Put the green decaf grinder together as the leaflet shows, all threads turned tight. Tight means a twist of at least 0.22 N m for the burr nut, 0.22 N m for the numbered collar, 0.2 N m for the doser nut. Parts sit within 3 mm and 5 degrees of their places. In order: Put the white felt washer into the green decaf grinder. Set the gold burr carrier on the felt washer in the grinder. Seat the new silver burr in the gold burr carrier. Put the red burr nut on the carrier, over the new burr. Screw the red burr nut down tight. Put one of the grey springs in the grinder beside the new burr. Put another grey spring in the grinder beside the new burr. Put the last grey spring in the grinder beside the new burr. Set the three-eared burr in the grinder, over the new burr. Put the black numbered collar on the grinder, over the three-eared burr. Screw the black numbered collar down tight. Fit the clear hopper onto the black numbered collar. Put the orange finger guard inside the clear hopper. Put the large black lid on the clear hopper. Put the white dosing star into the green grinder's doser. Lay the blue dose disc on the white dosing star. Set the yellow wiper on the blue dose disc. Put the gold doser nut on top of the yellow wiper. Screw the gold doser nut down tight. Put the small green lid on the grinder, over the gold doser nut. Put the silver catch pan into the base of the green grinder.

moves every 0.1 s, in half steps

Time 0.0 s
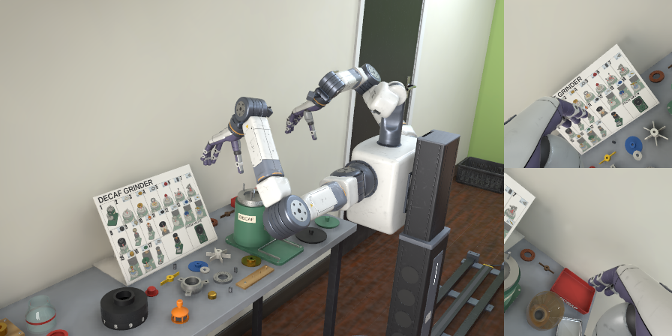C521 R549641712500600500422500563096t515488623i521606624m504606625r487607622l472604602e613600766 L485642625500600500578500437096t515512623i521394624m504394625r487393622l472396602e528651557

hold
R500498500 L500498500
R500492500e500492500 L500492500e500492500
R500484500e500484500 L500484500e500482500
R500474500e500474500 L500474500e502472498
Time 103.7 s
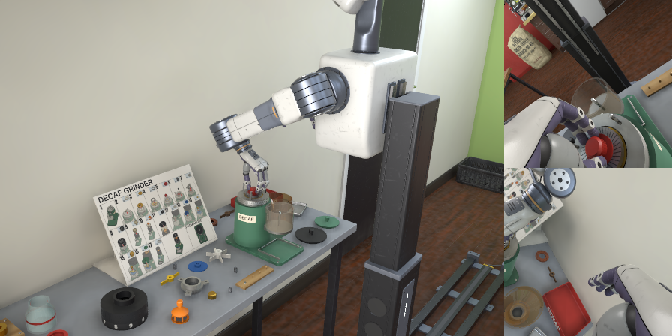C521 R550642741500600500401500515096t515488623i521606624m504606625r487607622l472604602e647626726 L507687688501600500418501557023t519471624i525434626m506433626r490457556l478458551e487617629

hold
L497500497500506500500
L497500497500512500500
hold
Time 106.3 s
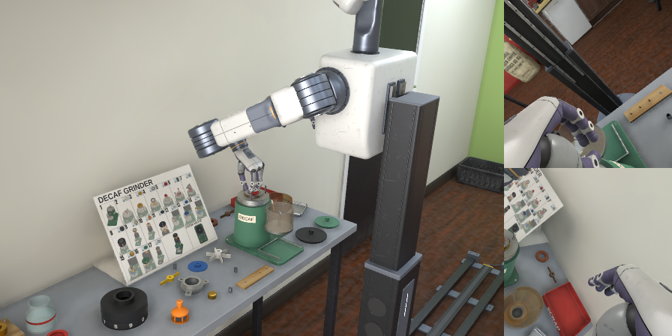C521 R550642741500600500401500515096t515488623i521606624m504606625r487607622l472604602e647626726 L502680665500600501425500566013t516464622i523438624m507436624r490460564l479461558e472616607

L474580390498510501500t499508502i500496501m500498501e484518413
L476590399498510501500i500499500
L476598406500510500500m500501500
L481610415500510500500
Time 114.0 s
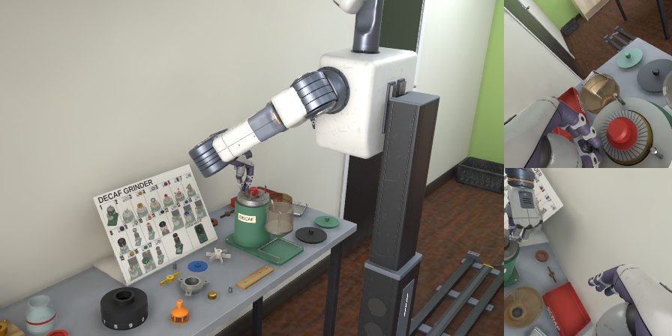C521 R550642741500600500401500515096t515488623i521606624m504606625r487607622l472604602e647626726 L498688695500600500437500422003t515464624i523447625m506445625r490457556l478459551e475625598

Lt500499500i500500501m500501500
Lt500502500i500498500m500498500
Lt500504500i500496500m500496500
Lt500506500i500491499m500492500r500501502l500501501
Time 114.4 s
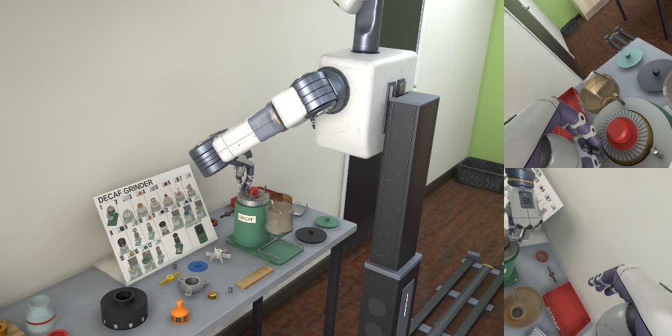C521 R550642741500600500401500515096t515488623i521606624m504606625r487607622l472604602e647626726 L498688695500600500437500422009t515467624i524444625m506442625r490457556l478459551e475625598

Lt500506500i500491500m500493500r500500504l501503503
Lt500502500i500494500r500501504l501502505
Lr500501503
Lr500503504
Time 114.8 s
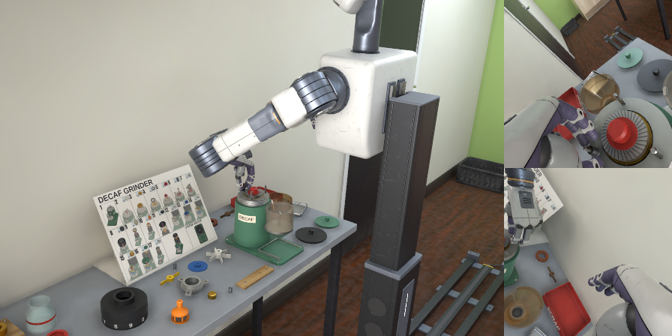C521 R550642741500600500401500515096t515488623i521606624m504606625r487607622l472604602e647626726 L498688695500600500437500422019t515470624i524436625m506436625r490458561l479461556e475625598

Lr500502505l500500502
L500488500r500502503
L500468500r500500502l500500502
L498448494500496500500t500503500i500498500m500498500r500499501
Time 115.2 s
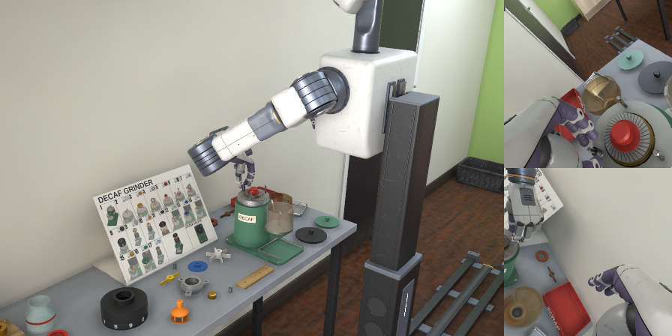C521 R550642741500600500401500515096t515488623i521606624m504606625r487607622l472604602e647626726 L498684695500600500438500422019t515470624i524436625m506436625r490460565l478461558e475624597

L498438481500488500500r500499501l501500502
L495452453500476500500i500498500
L494476413500460500500
L491504379499446498500
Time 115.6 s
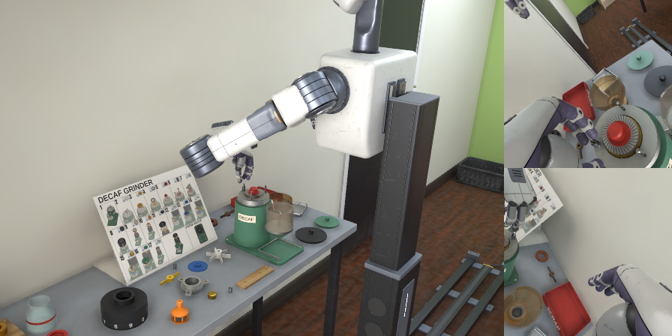C521 R550642741500600500401500515096t515488623i521606624m504606625r487607622l472604602e647626726 L497677683499600500454500411024t515473624i524434625m506434625r490460566l479461559e471621586

L489522365499434498500
L491536367499428498500t500498500i500501500m500501500
L493546370500422500500t501493499i500503499m500503499r500500498l500500499
L492552375500420500500t501494499m500502499r500500499
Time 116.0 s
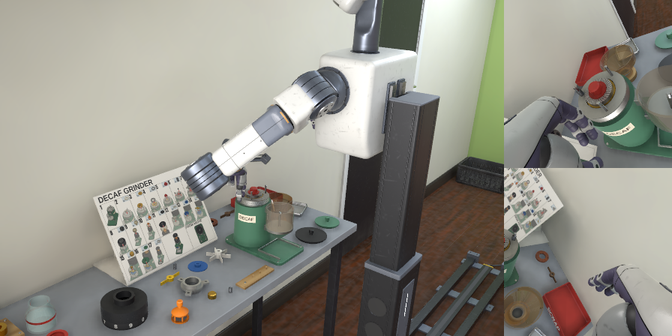C521 R550642741500600500401500515096t515488623i521606624m504606625r487607622l472604602e647626726 L495684657500600500502500400018t515469624i524436625m506436624r490460565l479461559e476624556

L492554381498418501500t500498500i500501500m499500500
L490558385498418501500t500504501i500498501m500498501r500500501l500500501
L489564383498416501500t499505501i500497501
L489570383500418500500e574510426
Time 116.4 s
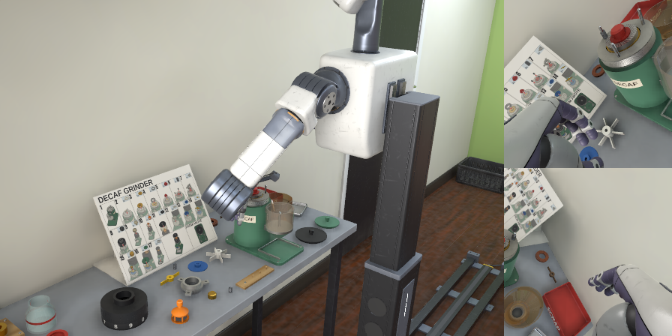C521 R550642741500600500401500515096t515488623i521606624m504606625r487607622l472604602e647626726 L494695634500600500554500416022t515471624i524434625m506435625r490460566l479461559e490627535

L490574385500418500500t500502500i500499500m500499500e569508439
L491582387498420501500
L491588389498422501500
L491594399498430501500
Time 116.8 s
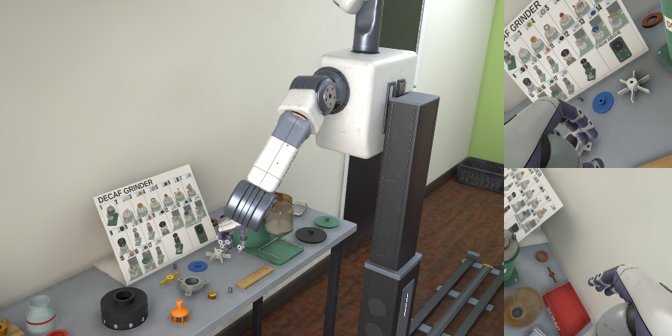C521 R550642741500600500401500515096t515488623i521606624m504606625r487607622l472604602e647626726 L492710613500600501589500454024t515473624i524434625m506434625r490460566l479461559e504629525

L492596417498440501500
L495586443497456500500
L498568466497470500500e531530513
L499542486498484501500
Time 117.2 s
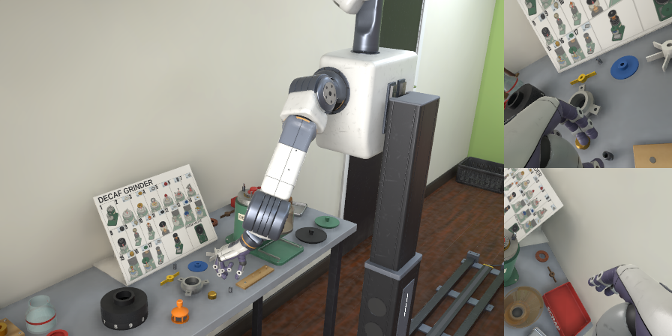C521 R550642741500600500401500515096t515488623i521606624m504606625r487607622l472604602e647626726 L491725602500600500598500479024t515473624i524434625m506434625r490460566l479461559e514634524

L499520496500492500500
hold
hold
L501518502498502501500
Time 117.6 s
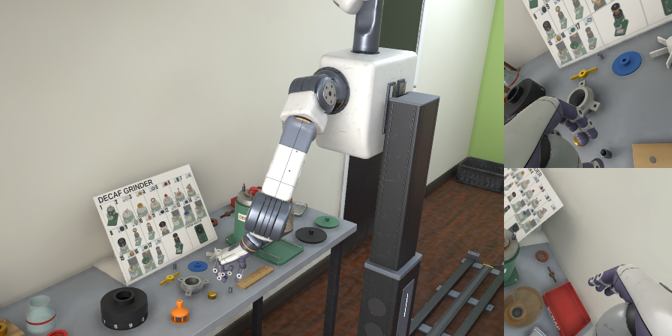C521 R550642741500600500401500515096t515488623i521606624m504606625r487607622l472604602e647626726 L491727602500600500598500481024t515473624i524434625m506434625r490460566l479461559e515636525

L500538503t500495500i500505500m500505500
L500548503
L498542501t500495500i500505500m500505500
L500526500t500496500i500505500m500505500
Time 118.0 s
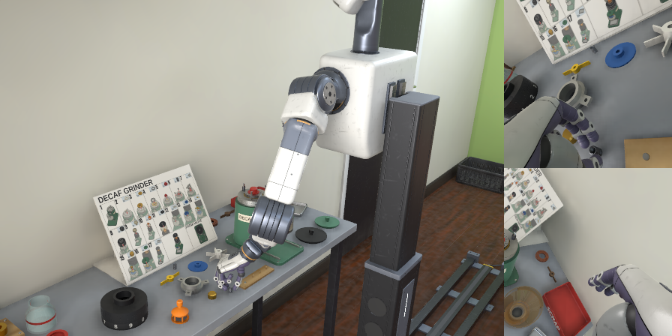C521 R550642741500600500401500515096t515488623i521606624m504606625r487607622l472604602e647626726 L491735602500600500598500480014t515468624i524439626m506439625r490460566l479461559e517639528

Lt500496500i500505500m500505500
Lt500496500i500506500m500505500
Lt500496500i500506500m500505500
Lt500501500i500506500m500500499
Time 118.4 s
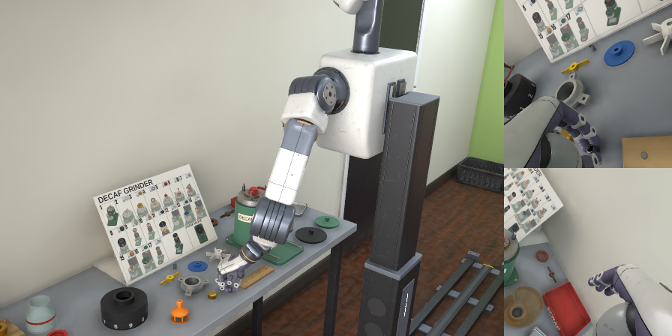C521 R550642741500600500401500515096t515488623i521606624m504606625r487607622l472604602e647626726 L491736602500600500598500481005t515465625i524445626m506444626r490460566l479461559e518640529

Lt500498499i500502499m500501499
Lt500492497i499502498m500502498r500500499l500500499
Lt501489497m500504499r500500497l501500497
Lt501492498i499502499
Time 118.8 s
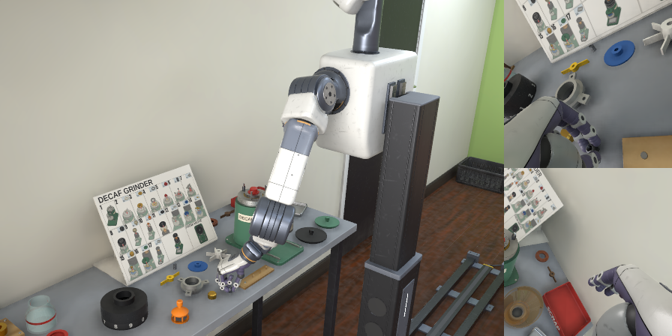C521 R550642741500600500401500515096t515488623i521606624m504606625r487607622l472604602e647626726 L491736602500600500598500481003t515463624i524445625m507444625r490460564l479461557e518640529

Li499503499r500500497l501499497
L500492500i499504498r500500497l501499497
L500480503
L503458516500502500500i499504499m499504498r500500497l500500498
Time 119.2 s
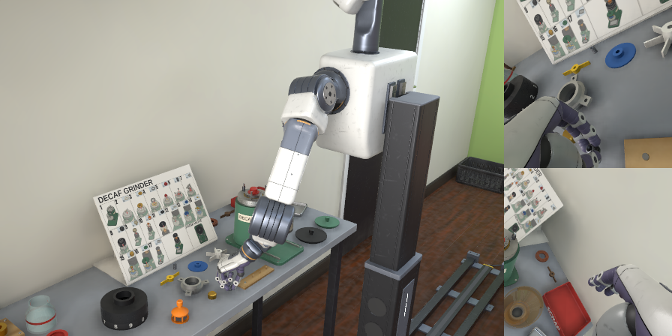C521 R550642741500600500401500515096t515488623i521606624m504606625r487607622l472604602e647626726 L491733603500600500598500481003t516463624i524445625m507444625r490460561l479460554e517639528

L506438533500504500500t500493498l500500498e482490497
L512420560500506500500r500499497e482500509
L517412582500508500500m500504498l500499498e484514525
L519410597500508500500t501492497r500499498e491526540
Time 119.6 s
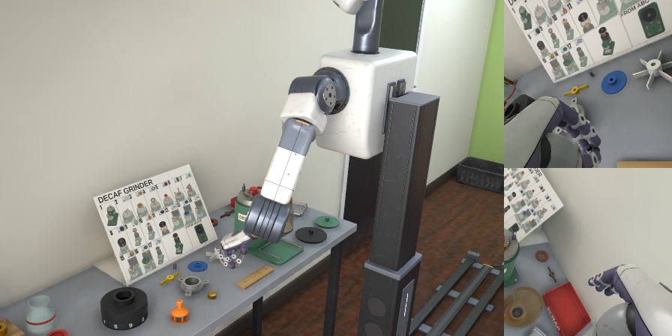C521 R550642741500600500401500515096t515488623i521606624m504606625r487607622l472604602e647626726 L493718615500600500597500476003t515463624i524445625m506445625r490459558l479460552e514639530

L520412602500510500500t501491497i499505498m500505498e493534555
L520416602500510500500t501490497r499499499l500499499e494540566
L521420603500510500500e494542576
L521422606500510500500r500499499
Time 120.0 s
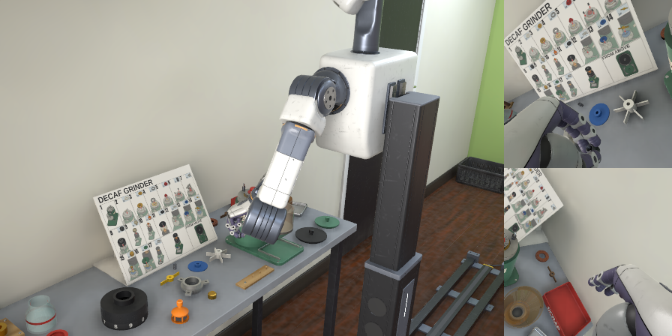C521 R550642741500600500401500515096t515488623i521606624m504606625r487607622l472604602e647626726 L497701635499600500595500470002t516462624i524446625m506445625r490458557l478458551e513647542

L519422607500512500500
L521426609500512500500
L521428609500510500500
L522430611502508499500e496522623
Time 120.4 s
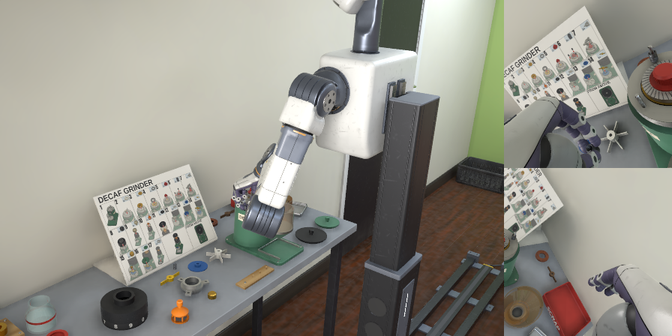C521 R550642741500600500401500515096t515488623i521606624m504606625r487607622l472604602e647626726 L501689653499600500593501464002t516462624i524445625m506445625r490458556l478458551e513654563

L522436608502508499500e493512623
L519448597500508500500
L516466577
L510486551500502500500
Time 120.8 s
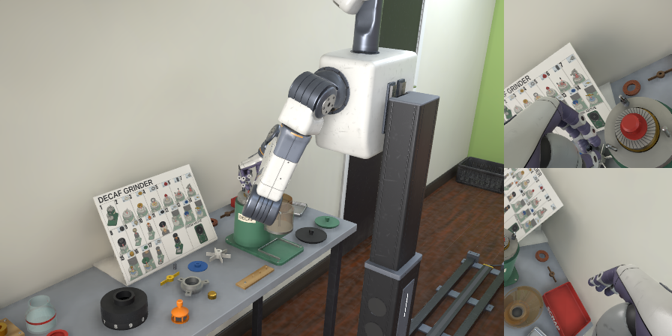C521 R550642741500600500401500515096t515488623i521606624m504606625r487607622l472604602e647626726 L505678674499600500591500460002t516462624i524445625m506445625r490458556l478458551e513655584

L506504526
L502510509
hold
Lt500491497m500506497r499499500
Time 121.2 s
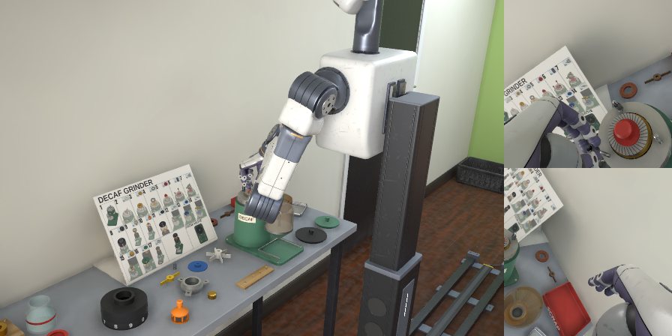C521 R550642741500600500401500515096t515488623i521606624m504606625r487607622l472604602e647626726 L505679676500600500591500459002t516462624i524445625m506445625r490458556l478458551e514655588

hold
hold
hold
L499502498
L497506500
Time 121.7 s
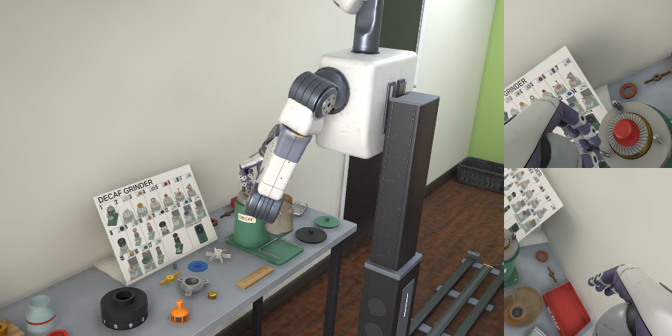C521 R550642741500600500401500515096t515488623i521606624m504606625r487607622l472604602e647626726 L505679676500600500591500459002t515463624i524446625m506445625r490457556l478458551e514655587

L497510500
L500510500
L500510500
L500512500
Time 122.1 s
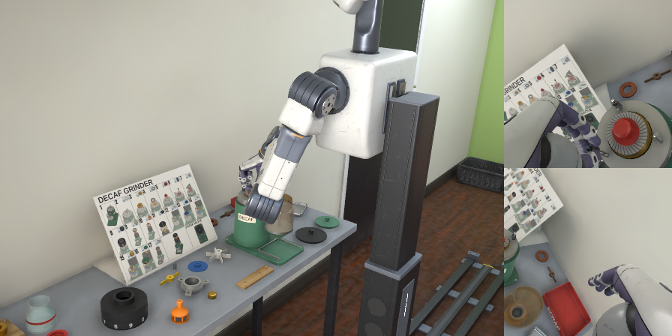C521 R550642741500600500401500515096t515488623i521606624m504606625r487607622l472604602e647626726 L505681676500600500591500459002t515463624i524446625m506445625r490457556l478458551e514656587

L500512500
L500512500
L500512500
L500512500
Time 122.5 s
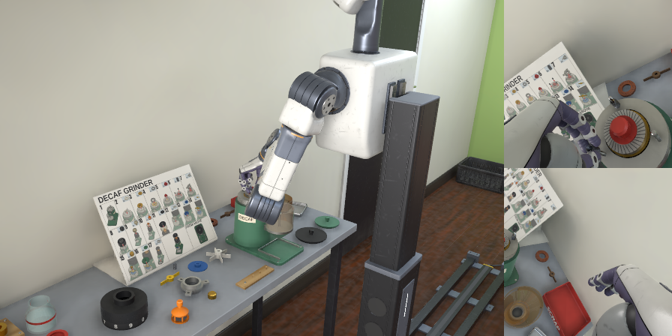C521 R550642741500600500401500515096t515488623i521606624m504606625r487607622l472604602e647626726 L505683676500600500591500459002t515463624i524446625m506445625r490457556l478458551e514656586

L500512500
L500510500
L500512500
L500512500
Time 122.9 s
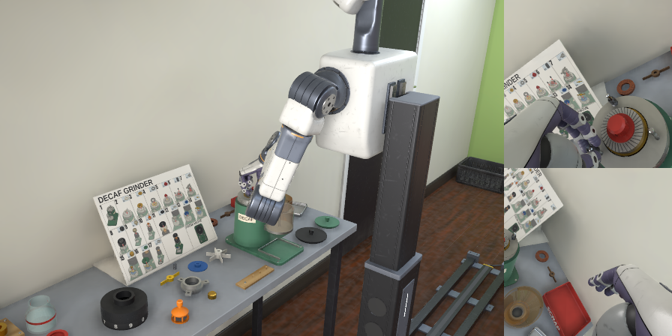C521 R550642741500600500401500515096t515488623i521606624m504606625r487607622l472604602e647626726 L505685676500600500591500459002t515463624i524446625m506445625r490457556l478458551e515656585

L499512498
L500510500
L500508500
L500506500
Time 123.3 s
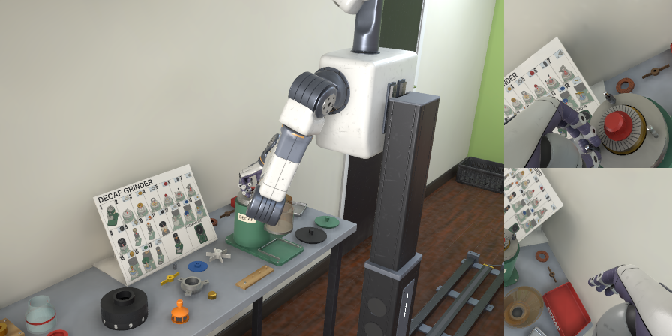C521 R550642741500600500401500515096t515488623i521606624m504606625r487607622l472604602e647626726 L505687676500600500591500459002t515463624i524446625m506445624r490457556l478458551e515656585

L500504500
hold
L500502500
hold
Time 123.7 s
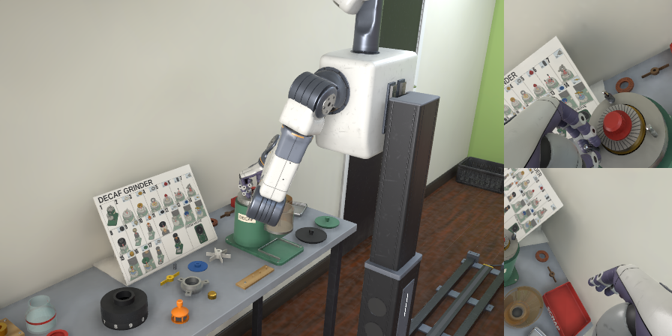C521 R550642741500600500401500515096t515488623i521606624m504606625r487607622l472604602e647626726 L505688676500600500591500459002t515463624i524446625m506445624r490457556l478458551e515656585

hold
hold
Lt500495499i499502500m500503499
Lt499500500i500501500m500501500
Lt500502500i500498500m500498500
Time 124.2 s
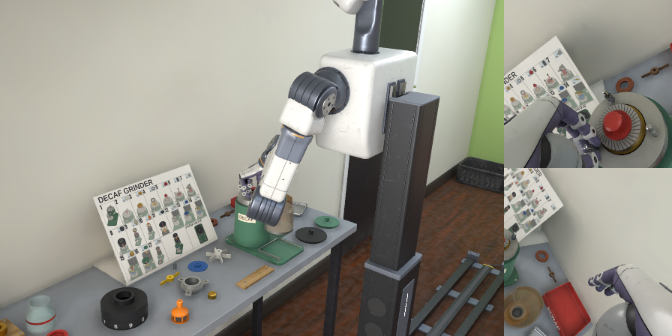C521 R550642741500600500401500515096t515488623i521606624m504606625r487607622l472604602e647626726 L505688676500600500591500459003t515463624i524445626m506445625r490457556l478458551e515656585

Lt500504500i500496500m500496500
Lt500506500i500491500m500492500r500501502l500501501
Lt500506500i500492500m500493500r500500504l501502505
Lt500503500r500501504l500501504
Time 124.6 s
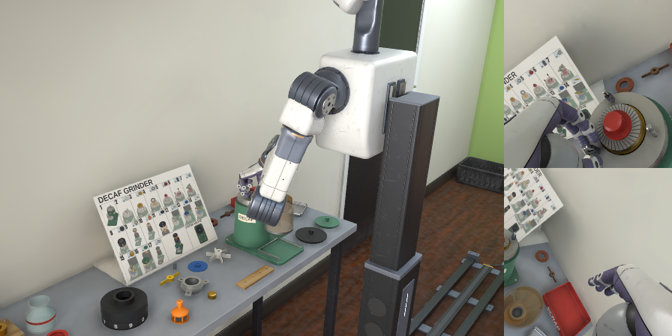C521 R550642741500600500401500515096t515488623i521606624m504606625r487607622l472604602e647626726 L505688676500600500591500459017t515470624i524438625m506438625r490458558l478460552e515656585

Li500498500l501502504
Lr501503504l500501504
Ll501501504
Lr500501504l500499503
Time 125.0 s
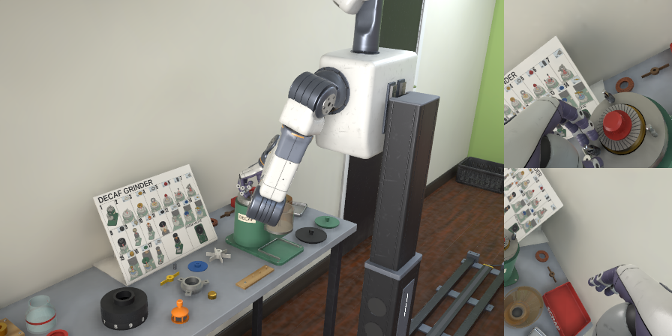C521 R550642741500600500401500515096t515488623i521606624m504606625r487607622l472604602e647626726 L505688676500600500591500459019t515470624i524436625m506436625r490460563l478461558e515656585

Lr500500502l501500502
L500490500r500500502l500500501
L500470500r500500501e488496507
L496454498t500502500i500498500m500497501
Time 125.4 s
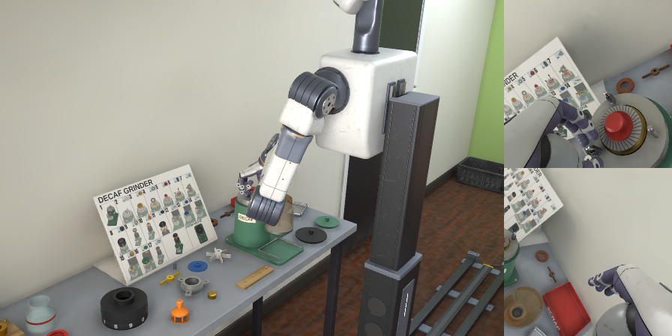C521 R550642741500600500401500515096t515488623i521606624m504606625r487607622l472604602e647626726 L505687676500600500591500460019t515470624i524436625m506436625r490460565l479461560e515656585

L491452495499498498500
L473470483499492498500t500499500i500501500m500501500
L447496466500484500500m500502500
L422522447500474500500
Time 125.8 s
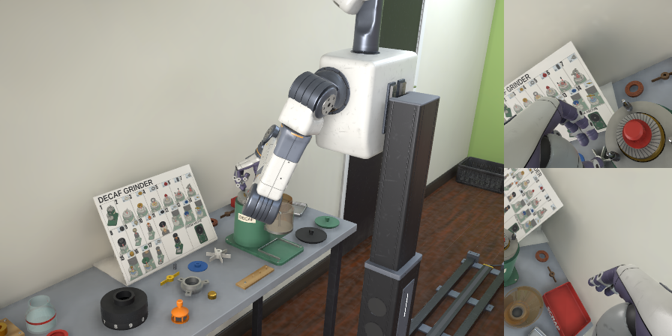C521 R550642741500600500401500515096t515488623i521606624m504606625r487607622l472604602e647626726 L502679674500600500593500463021t515471624i524435625m506435625r490460566l478461560e512655585

L405542435500466500500e485494446
L397554432500458500500e488494450
L397560432500454500500e493496459
L400564436500452500500t500503500i500497500m500498500e500498472
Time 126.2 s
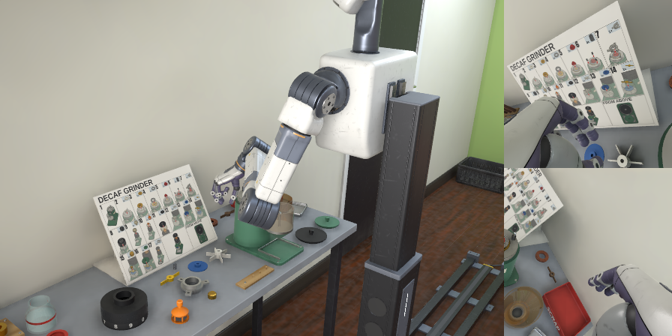C521 R550641741500600500401500515096t515488623i521606624m504606625r487607622l472604602e647626726 L484688662501600500599499486019t515470624i524437625m506436625r490460566l478461560e510654575

L403566437500450500500e501500482
L403570437498450501500e499500493
L405574435498450501500e497500500
L406578437500452503500e495498509
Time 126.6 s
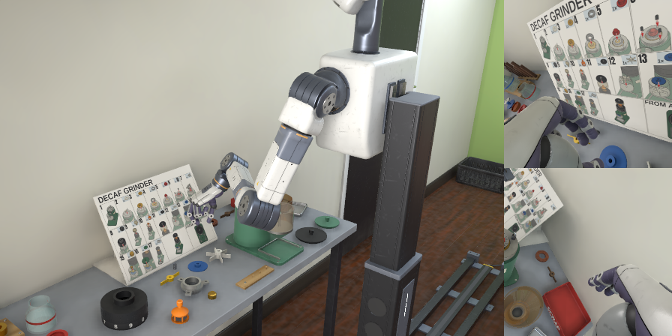C521 R550642741500600500401500515096t515488623i521606624m504606625r487607622l472604602e647626726 L462703648501600500597499523024t515473624i524434625m506434626r490460566l478461560e510654573

L410580442501454502500e491496517
L418582445500460500500
L431580455500466500500
L451570468498476501500
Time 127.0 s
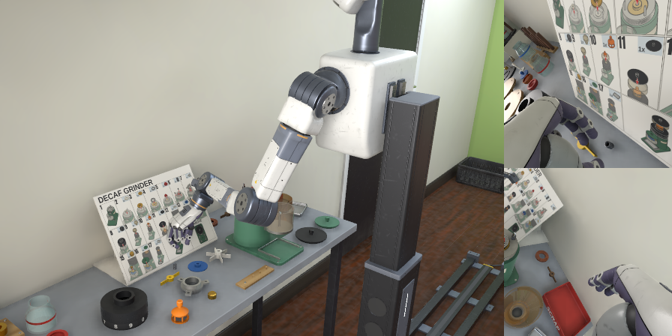C521 R550642741500600500401500515096t515488623i521606624m504606625r487607622l472604602e647626726 L448717638501600500589499546024t515473624i524434625m506434626r490460566l478461560e508653577

L471554480500484503500
L488534492501492502500
L498516497500496500500
hold
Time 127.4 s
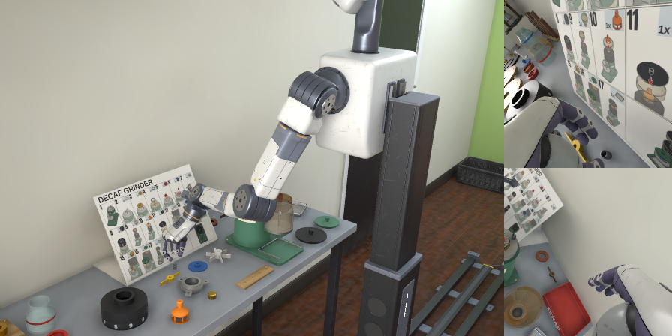C521 R550642741500600500401500515096t515488623i521606624m504606625r487607622l472604602e647626726 L442726634501600500583499555024t515473624i524434625m506434626r490460566l478461560e507653582

hold
hold
L500520503
L500538503500500503500t500494500i500505500m500506500
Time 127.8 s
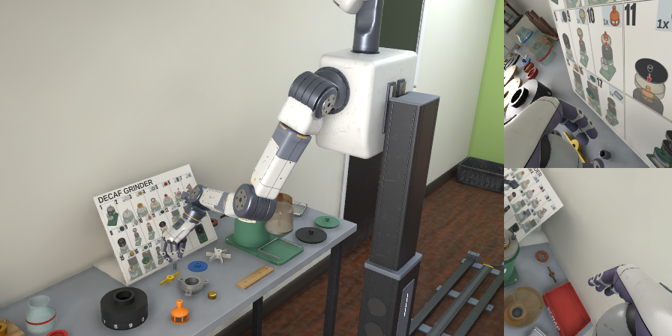C521 R550642741500600500401500515096t515488623i521606624m504606625r487607622l472604602e647626726 L442728634501600500583500556024t515473624i524434625m506434626r490460566l478461560e507653582

L502548503
L501542502t500494500i500505500m500506500
L500526500t500495500i500506500m500506500
Lt500496500i500505500m500506500
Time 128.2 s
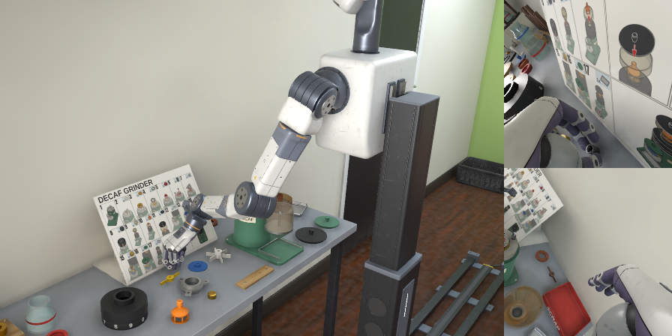C521 R550642741500600500401500515096t515488623i521606624m504606625r487607622l472604602e647626726 L442736635499600500583501555009t515465625i524441626m506442626r490460566l478461560e508653587

Lt500495500i500506500m500506500
Lt500495500i500506500m500506500
Lt499500500m500501500
Lt500495498i499502499m500503498
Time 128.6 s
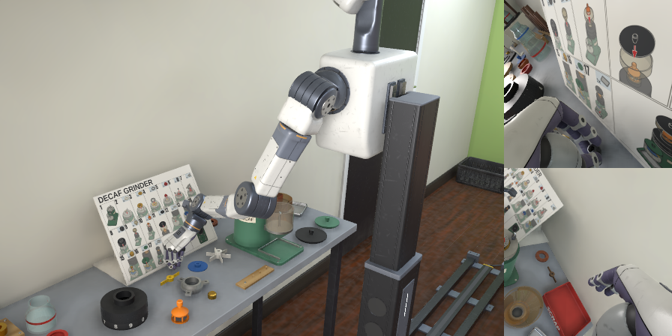C521 R550642741500600500401500515096t515488623i521606624m504606625r487607622l472604602e647626726 L442736635499600500583501555004t515465625i524445626m506446627r490460566l478461560e508653587

Lt501489496i499503498m499504497r500499498l501499498
Lt502485495i499504498m499506497r500500497
Lt501487496i499505498r500500497l501500497
Li498507497r500500497l501500497
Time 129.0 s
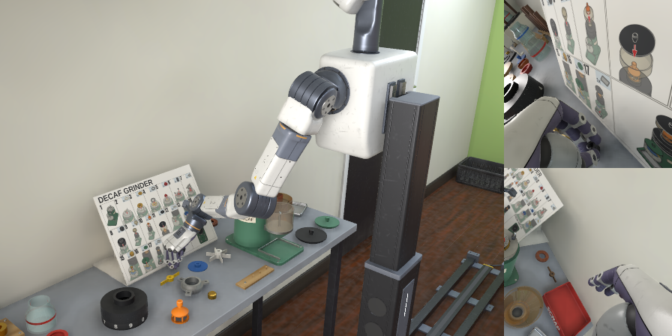C521 R550642741500600500401500515096t515488623i521606624m504606625r487607622l472604602e647626726 L442736635499600500583501556000t515460624i525443626m505449624r490460563l479461557e508653587

L500490500t501493498i497509497m500502500r500500497
L502474503500504500500t501495499m501500500r500500497l500500498
L513448510500516500500r500500497l500500498
L529424520500528500500t501493498i498508497l500500498e502504442
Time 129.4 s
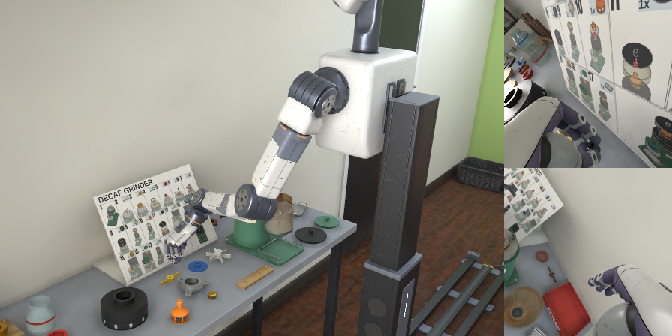C521 R550642741500600500401500515096t515488623i521606624m504606625r487607622l472604602e647626726 L444729636499600500586501550000t515461624i524443626m506450624r491460559l479460554e508654583

L549404535500544500500m500499500r500499498l500499498
L566396550500556500500t501491497l500499498
L579398560499566498500t501490497i498509497m500501500r499499498
L587400567500574500500t501490496i498510496r499499499l500499499
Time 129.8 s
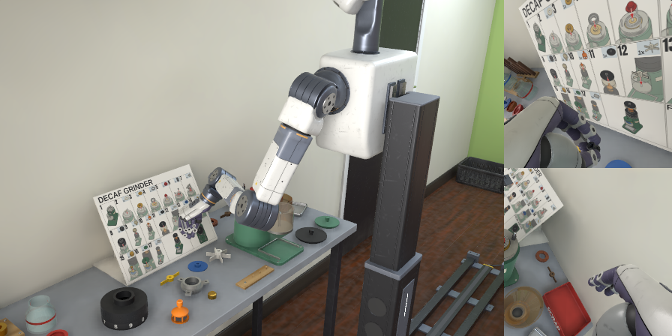C521 R550642741500600500401500515096t515488623i521606624m504606625r487607622l472604602e647626726 L454712644499600500598501521000t515461624i524443626m506449624r490459558l479459552e509654571

L592406570502578499500r499499499l500499499e477484462
L592412570502580499500r500499499
L592416570499582498500
L594418573499584498500
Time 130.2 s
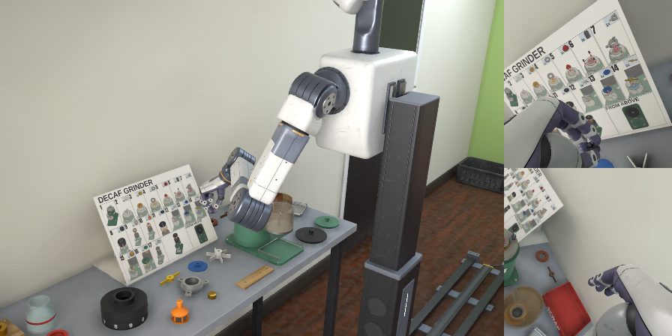C521 R550642741500600500401500515096t515488623i521606624m504606625r487607622l472604602e647626726 L475692659499600500592501462000t515461624i525444626m506450625r490458556l478459551e504651566

L597422576502584499500
L598426578502584499500e458480531
L602430580502582499500e456480548
L603436581500578500500
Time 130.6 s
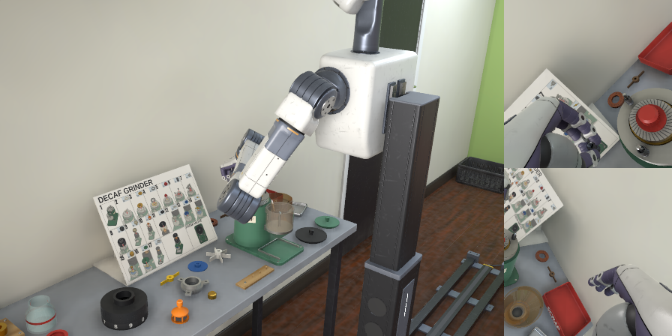C521 R550642741500600500401500515096t515488623i521606624m504606625r487607622l472604602e647626726 L492679672499600500564500423000t515461624i525444626m506450625r490458556l478459551e497647571

L607448583500572497500
L606462584500566497500
L596488575502556499500
L575516558500542500500
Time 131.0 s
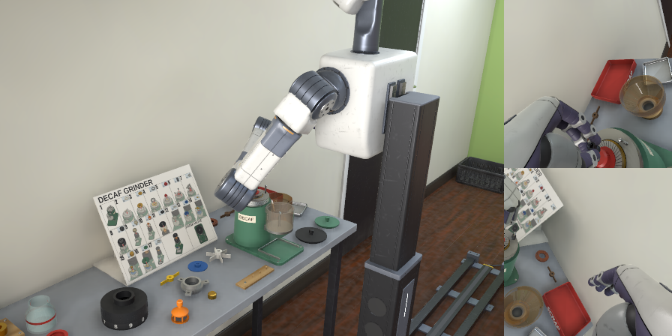C521 R550642741500600500401500515096t515488623i521606624m504606625r487607622l472604602e647626726 L514672689499600500520500402000t515461624i525444626m506450625r490458556l478459551e494646586

L546536535502528499500t502490497m500499500r500499499
L521540517502516499500
L504528505
L500514500
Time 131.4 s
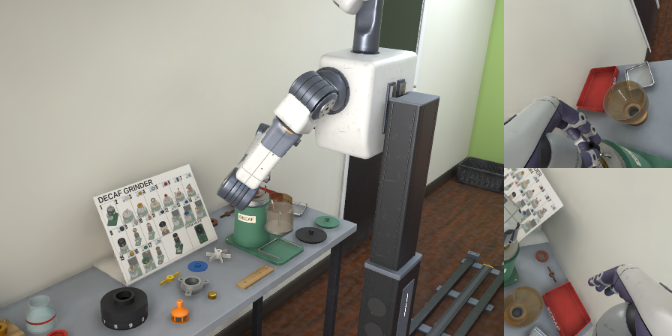C521 R550642741500600500401500515096t515488623i521606624m504606625r487607622l472604602e647626726 L518679692500600500510500401000t515460624i525443626m506449625r490457556l478458551e496646590

Lt502493498i497509497
Lt502495498i498508497
Lm500499501
Li498510497
